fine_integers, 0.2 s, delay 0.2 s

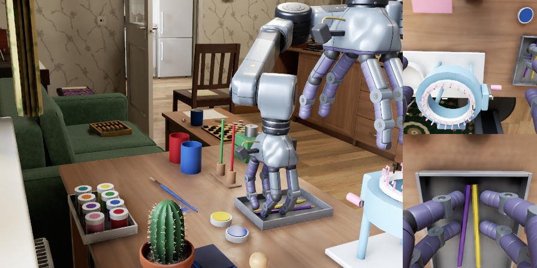R 668 -62 782, 0 0 -100, 0 -100 0, 19, tips 22 -15 176, 22 22 175, -22 22 176, -22 -22 175. L 695 174 1046, 0 0 -100, -1 -100 0, 151, tips 22 88 176, 22 -88 176, -22 -88 176, -22 88 176. Camera 1200 661 1220, -42 -86 -29, -90 43 3
66779,-6237,78172,-31407,70,-10,1865,2211,-1537,17594,2211,2248,17549,-2211,2158,17552,-2211,-2231,17547,69525,17393,104620,-31383,103,3,15130,2215,8760,17590,2211,-8761,17589,-2211,-8761,17589,-2211,8767,17586

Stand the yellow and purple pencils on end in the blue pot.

66789,-6258,78122,-31419,75,5,556,2211,-739,17596,2211,1630,17552,-2211,1530,17553,-2211,-1602,17548,69541,17396,104611,-31387,103,-9,15130,2215,8760,17590,2211,-8761,17589,-2211,-8761,17589,-2211,8767,17586
